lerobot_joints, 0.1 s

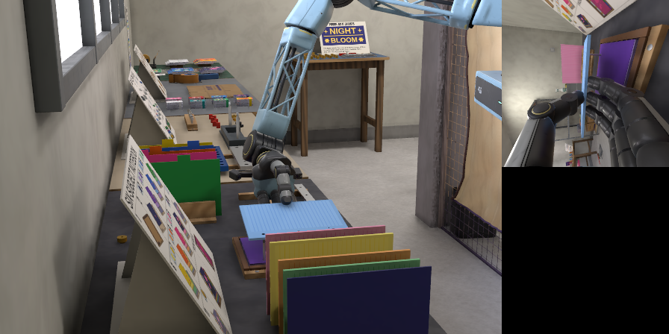R joints 17 71 22 96 56 67 23, 636 259 90, -25 95 -20, 6 -19 -98, 0, tips 0 -13 175, 30 10 177, 0 10 178, -30 9 177. Torso joints 588. Camera 561 1594 526, 11 -96 -26, -99 -10 -2
{"j1.pos": 17.5, "j2.pos": 71.0, "j3.pos": 22.0, "j4.pos": 96.4, "j5.pos": 55.8, "j6.pos": 67.4, "j7.pos": 22.8, "grip.pos": 0, "thumb_x.pos": 0.0, "thumb_y.pos": -12.9, "thumb_z.pos": 175.1, "index_x.pos": 30.3, "index_y.pos": 9.9, "index_z.pos": 177.4, "middle_x.pos": 0.0, "middle_y.pos": 9.5, "middle_z.pos": 177.7, "ring_x.pos": -30.3, "ring_y.pos": 9.5, "ring_z.pos": 177.4, "t1.pos": 588.4}

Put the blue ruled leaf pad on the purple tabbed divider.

{"j1.pos": 17.4, "j2.pos": 71.6, "j3.pos": 22.0, "j4.pos": 96.1, "j5.pos": 55.8, "j6.pos": 67.2, "j7.pos": 22.5, "grip.pos": 0, "thumb_x.pos": 0.0, "thumb_y.pos": 6.9, "thumb_z.pos": 165.3, "index_x.pos": 30.3, "index_y.pos": -0.2, "index_z.pos": 172.8, "middle_x.pos": 0.0, "middle_y.pos": -1.0, "middle_z.pos": 173.4, "ring_x.pos": -30.3, "ring_y.pos": -0.8, "ring_z.pos": 173.2, "t1.pos": 588.4}
